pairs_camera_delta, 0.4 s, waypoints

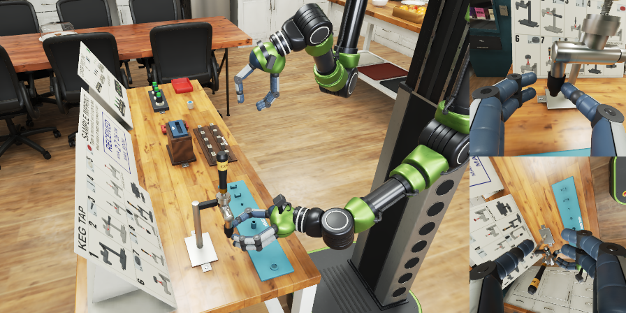R 43 -146 906, -34 83 44, 94 26 24, 35, tips 0 -27 145, 12 26 146, -12 25 146. L 5 183 834, -97 26 -5, -19 -56 81, 32, tips 0 27 146, 12 -23 146, -12 -23 147. Base. Camera 735, -1 -82 -57

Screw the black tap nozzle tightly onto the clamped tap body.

R: position x=+0 y=+0 z=+0 grip=+1 thumb thumb_x=+0 thumb_y=+0 thumb_z=+0 index index_x=+0 index_y=+0 index_z=+0 middle middle_x=+0 middle_y=+0 middle_z=+0 | L: position x=-30 y=-3 z=+5 rotation rx=-0.3 ry=+5.6 rz=+3.8 grip=-5 thumb thumb_x=+0 thumb_y=-5 thumb_z=-2 index index_x=+0 index_y=+0 index_z=+0 middle middle_x=+0 middle_y=+0 middle_z=+0 | base forward=+0 left=+0 turn_left=+0.0
